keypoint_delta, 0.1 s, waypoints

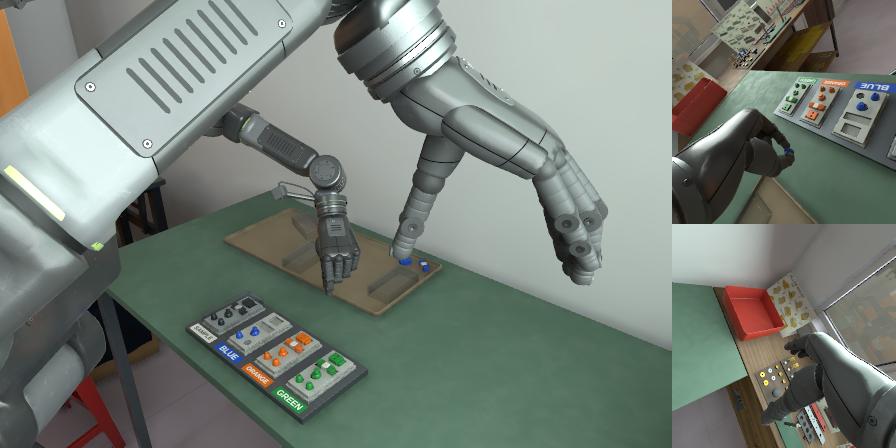R 100 189 333, 0 100 0, 99 0 -14, 96, tips 15 -12 123, 21 106 124, 4 106 125, -13 107 122, -28 104 102. L -34 579 882, -7 99 -7, -23 5 97, 0, tips 15 -36 124, 16 -58 125, 7 -44 65, -9 -41 57, -21 -40 52. Base. Camera 661, -1 45 89, 100 3 0

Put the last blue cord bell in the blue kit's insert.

R499500499501500501501500500 L482501483492499508485499498t501489496i502511496m500499499r499499499l501500500 B501500500
